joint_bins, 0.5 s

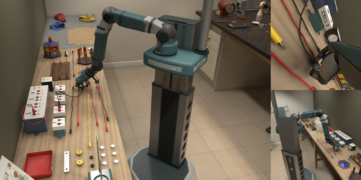R joints 76 72 97 -32 -36, 189 -561 6, -30 -27 -91, 67 -74 0, 0, tips 17 35 106, 19 55 108, 6 44 66. Torso joints 828. Base. Camera 1353 645 947, -72 -47 -50, -55 83 1

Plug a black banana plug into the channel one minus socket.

106 82 176 116 169 0 127 123 132 127 132 132 128 129 126 128 128 128 128
